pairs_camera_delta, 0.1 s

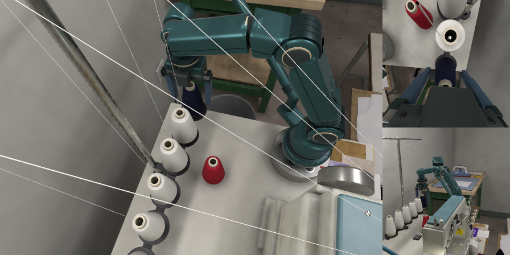R 0 -79 620, 9 46 88, -95 -22 21, 80. Camera 1424, -9 -46 -89

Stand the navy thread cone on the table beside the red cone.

position x=+0 y=+0 z=+0 grip=-40
